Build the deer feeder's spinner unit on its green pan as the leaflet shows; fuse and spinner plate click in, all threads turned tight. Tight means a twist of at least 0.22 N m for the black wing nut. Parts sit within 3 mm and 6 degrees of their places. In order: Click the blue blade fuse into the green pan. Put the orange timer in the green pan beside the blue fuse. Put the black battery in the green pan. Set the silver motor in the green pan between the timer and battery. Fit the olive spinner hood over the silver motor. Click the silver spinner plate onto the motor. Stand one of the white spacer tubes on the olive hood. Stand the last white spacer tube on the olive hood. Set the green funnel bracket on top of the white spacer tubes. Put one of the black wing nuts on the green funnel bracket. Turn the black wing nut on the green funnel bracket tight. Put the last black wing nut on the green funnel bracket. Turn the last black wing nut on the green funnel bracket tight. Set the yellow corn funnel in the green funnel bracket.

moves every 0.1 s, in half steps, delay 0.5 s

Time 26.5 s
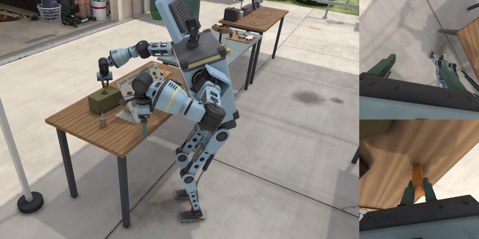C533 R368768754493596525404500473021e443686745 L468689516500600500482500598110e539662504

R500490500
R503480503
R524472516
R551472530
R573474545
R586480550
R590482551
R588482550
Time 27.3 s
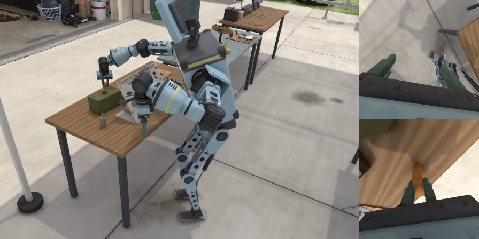C533 R369765755493596526404500473021e445683750 L468689516500600500482500598110e539662504

R587484552501504498500
R587484552501508498500
R587484552498512499500
R587484552498516499500
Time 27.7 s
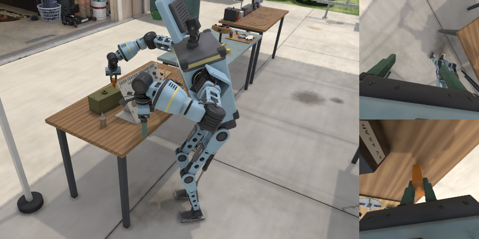C533 R387760765492596525404499473021e459675770 L468689516500600500482500598110e539662504

R587482552500520500500
R587482552501524498500
R589484553501524498500
R587484552500524500500
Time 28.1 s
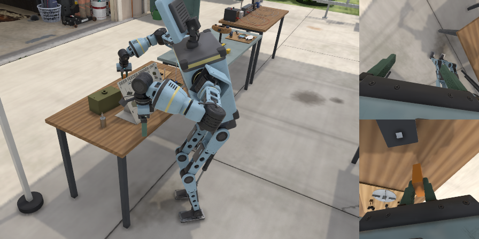C533 R405757777494596526402499478021e477673784 L468689516500600500482500598110e539662504

R590486549500524500500e594510517
R595490543501524498500e593516514
R597502531501524498500e593518508
R599508521500524500500e592512501
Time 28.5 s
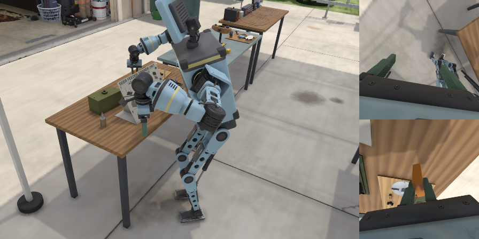C533 R424753788498596526400499494021e496673792 L468689516500600500482500598110e539662504

R601516517500524500500e589508495
R603518516501524498500e587506490
R603516516500524500500e589504485
R601514515500524500500e589500480
